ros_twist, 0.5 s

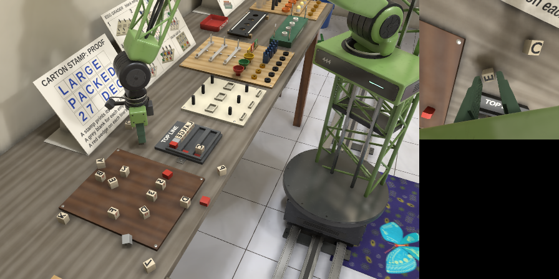R 873 -199 838, 0 0 -100, -43 -90 0, 30. Base. Camera 1262 670 1611, -46 -61 -64, -80 60 0

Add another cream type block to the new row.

twist: {linear: {x: 0.000, y: 0.000, z: -0.014}, angular: {x: 0.00, y: 0.00, z: 0.00}}
gripper: {position: 0.011}
cmd_vel: {linear: {x: 0.000, y: 0.000}, angular: {z: 0.000}}
